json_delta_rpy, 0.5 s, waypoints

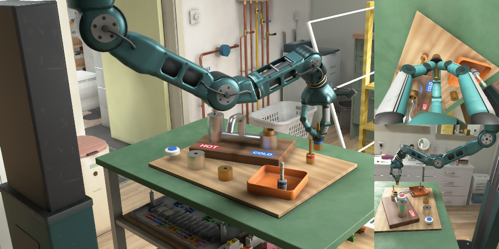R 650 -212 134, 0 0 -100, -100 -2 0, 4, tips 0 -11 152, 9 5 152, -8 5 152. Base. Camera -512 -925 631, 63 70 -32, 73 -68 -6

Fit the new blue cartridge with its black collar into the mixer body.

{"arm": {"position": {"x": -0.7, "y": 100.5, "z": 49.8}, "rotation": {"roll": -0.1, "pitch": 0.4, "yaw": 21.3}, "grip": 0.00, "thumb": {"thumb_x": 0.0, "thumb_y": 7.3, "thumb_z": -3.8}, "index": {"index_x": -9.8, "index_y": -6.1, "index_z": -5.9}, "middle": {"middle_x": 10.4, "middle_y": -5.6, "middle_z": -6.1}}, "base": {"forward": -0.1, "left": 0.0, "turn_left": 0.0}}
